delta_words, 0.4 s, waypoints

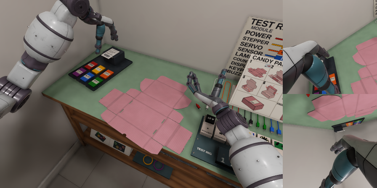R 309 495 602, 15 -51 85, -72 53 45, 119, tips 21 -14 152, 30 130 154, 6 130 154. L -166 429 752, 0 100 0, -46 0 -89, 119, tips 21 14 152, 30 -130 154, 6 -130 154. Base. Camera 1558, 1 72 69, 100 -1 0

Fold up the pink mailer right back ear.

R left 34 down 97 away 36 tipnear 21 cw 8 tipleft 20t500500500i500500500m500500500 L right 0 tipaway 0 B500500500
